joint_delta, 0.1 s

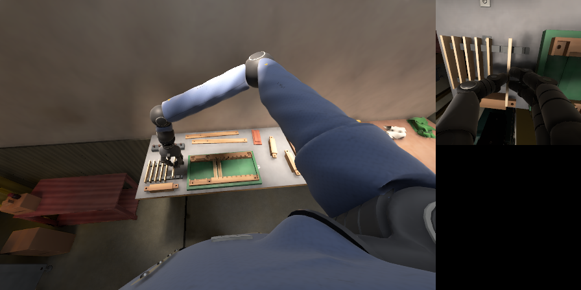R joints 88 12 -110 103 -65 -8 -81, 650 115 88, 2 9 -100, -18 -98 -10, 0, tips 0 -12 176, 15 10 178, -15 10 177. Torso joints 926. Base. Head -15 50. Camera 133 -21 837, 61 -17 -77, -26 -97 0

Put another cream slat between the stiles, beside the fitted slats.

R508579480564562484471500t500523488i500482492m500482492 B500500500
